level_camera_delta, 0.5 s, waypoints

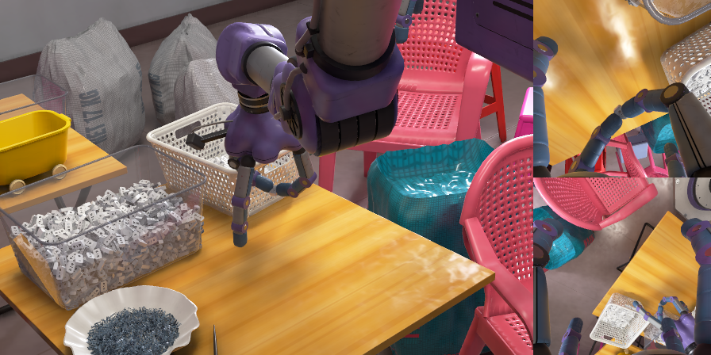R 281 408 1307, 0 100 0, -89 0 -46, 195, tips 0 -110 179, 109 0 179, 0 109 179, -109 0 179. L -22 659 1230, 8 97 23, -87 -4 50, 7, tips 0 13 162, 115 0 177, 0 -14 162, -115 0 177. Camera 759, -2 46 89, 100 5 0

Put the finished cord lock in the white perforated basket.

R500500500 L482455590526437486493t500493494i500500500m500508495r499500500
